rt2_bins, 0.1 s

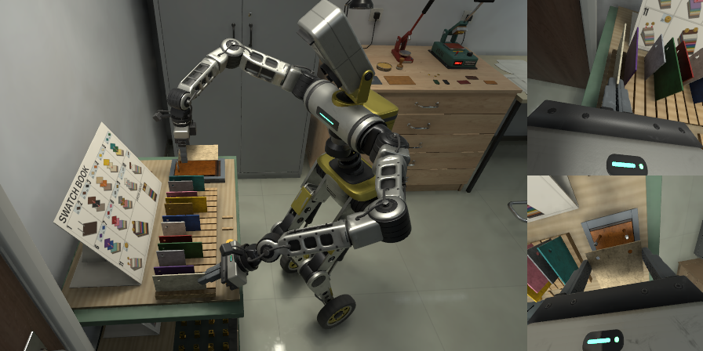R 519 -254 117, 0 0 -100, -39 -92 0, 89. L 645 246 79, 76 -32 -57, -39 -92 0, 2. Base. Camera 801 786 915, -39 -65 -65, -88 47 5

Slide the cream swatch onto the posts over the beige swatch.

0 132 126 126 128 128 128 81 128 128 129 128 128 128 255 128 128 128
